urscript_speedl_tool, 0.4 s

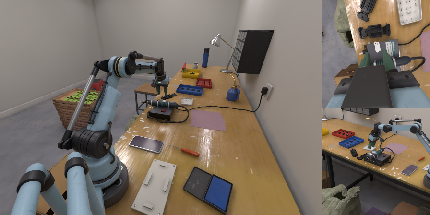R 8 369 865, 10 94 33, 96 0 -29, 38. Camera 493, 0 49 87, 100 0 0

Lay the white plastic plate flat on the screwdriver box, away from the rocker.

speedl(in_tool([-0.009, -0.003, -0.088, 0.00, 0.00, 0.00]), a=5)
rq_move(152)
